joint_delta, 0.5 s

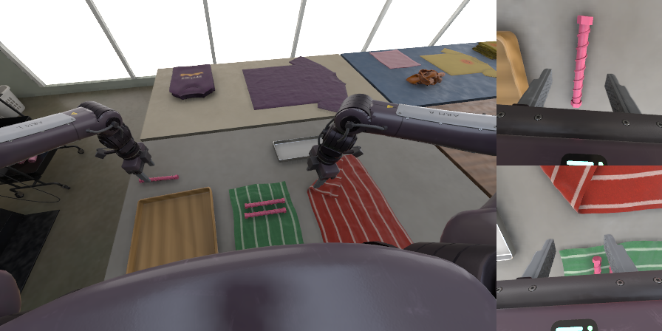R joints 101 67 -114 118 -76 -3 49, 397 -294 925, 0 0 -100, -100 0 0, 64. L joints 95 48 -120 77 -66 10 29, 539 347 877, 0 -1 -100, 100 -1 0, 70. Torso joints 763. Base. Head -8 56. Camera 125 -9 1461, 55 -8 -83, -14 -99 0

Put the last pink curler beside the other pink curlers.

L441460482463569489514474
